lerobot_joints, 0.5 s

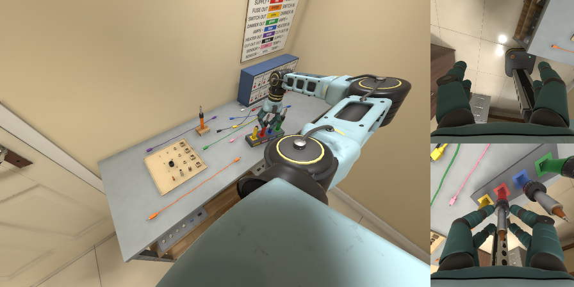R joints 74 112 -91 85 -80 79 -60, 233 -647 134, -5 8 -100, -86 -52 0, 24, tips 19 -20 131, 19 20 131, -19 20 131, -19 -20 131. L joints 136 67 -115 117 -67 98 -41, 391 268 328, 0 0 -100, 0 -100 0, 112, tips 19 66 131, 19 -66 131, -19 -66 131, -19 66 131. Torso joints 722. Base. Head -52 50. Camera 100 -62 619, 40 -51 -76, -78 -62 0
{"right_j1.pos": 73.7, "right_j2.pos": 111.9, "right_j3.pos": -91.0, "right_j4.pos": 84.9, "right_j5.pos": -79.5, "right_j6.pos": 79.5, "right_j7.pos": -59.8, "right_grip.pos": 21, "right_thumb_x.pos": 18.7, "right_thumb_y.pos": -20.0, "right_thumb_z.pos": 131.3, "right_index_x.pos": 18.6, "right_index_y.pos": 19.9, "right_index_z.pos": 131.2, "right_middle_x.pos": -18.6, "right_middle_y.pos": 19.7, "right_middle_z.pos": 131.1, "right_ring_x.pos": -18.6, "right_ring_y.pos": -19.9, "right_ring_z.pos": 130.7, "left_j1.pos": 135.6, "left_j2.pos": 66.5, "left_j3.pos": -115.0, "left_j4.pos": 117.5, "left_j5.pos": -66.8, "left_j6.pos": 97.6, "left_j7.pos": -41.4, "left_grip.pos": 100, "left_thumb_x.pos": 18.6, "left_thumb_y.pos": 66.1, "left_thumb_z.pos": 131.0, "left_index_x.pos": 18.6, "left_index_y.pos": -66.1, "left_index_z.pos": 131.0, "left_middle_x.pos": -18.6, "left_middle_y.pos": -66.1, "left_middle_z.pos": 131.0, "left_ring_x.pos": -18.6, "left_ring_y.pos": 66.1, "left_ring_z.pos": 131.0, "t1.pos": 722.4, "forward.pos": 0.0, "left.pos": 0.0, "turn_left.pos": 0.0, "pan.pos": -51.6, "tilt.pos": 49.5}

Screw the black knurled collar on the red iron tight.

{"right_j1.pos": 73.9, "right_j2.pos": 111.6, "right_j3.pos": -91.2, "right_j4.pos": 84.6, "right_j5.pos": -79.9, "right_j6.pos": 79.8, "right_j7.pos": -63.8, "right_grip.pos": 20, "right_thumb_x.pos": 18.7, "right_thumb_y.pos": -20.2, "right_thumb_z.pos": 131.3, "right_index_x.pos": 18.6, "right_index_y.pos": 18.5, "right_index_z.pos": 131.4, "right_middle_x.pos": -18.6, "right_middle_y.pos": 11.8, "right_middle_z.pos": 131.3, "right_ring_x.pos": -18.6, "right_ring_y.pos": -12.8, "right_ring_z.pos": 131.3, "left_j1.pos": 135.5, "left_j2.pos": 66.6, "left_j3.pos": -115.1, "left_j4.pos": 117.5, "left_j5.pos": -66.9, "left_j6.pos": 97.6, "left_j7.pos": -41.3, "left_grip.pos": 100, "left_thumb_x.pos": 18.6, "left_thumb_y.pos": 66.1, "left_thumb_z.pos": 131.0, "left_index_x.pos": 18.6, "left_index_y.pos": -66.1, "left_index_z.pos": 131.0, "left_middle_x.pos": -18.6, "left_middle_y.pos": -66.1, "left_middle_z.pos": 131.0, "left_ring_x.pos": -18.6, "left_ring_y.pos": 66.1, "left_ring_z.pos": 131.0, "t1.pos": 723.0, "forward.pos": 0.0, "left.pos": -0.1, "turn_left.pos": 0.0, "pan.pos": -51.5, "tilt.pos": 49.5}
